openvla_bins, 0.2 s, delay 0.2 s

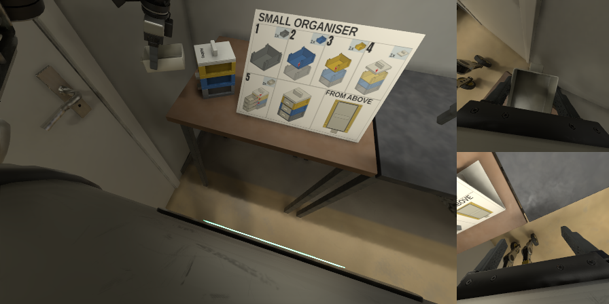R 491 -44 339, 3 46 89, 87 43 -25, 110. L -231 -299 548, -34 51 79, -14 -86 50, 77. Base. Head 17 60. Camera 1340, 0 -50 -87

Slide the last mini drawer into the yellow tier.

128 128 128 128 128 128 255 132 130 134 127 127 126 156 128 128 128 128 128
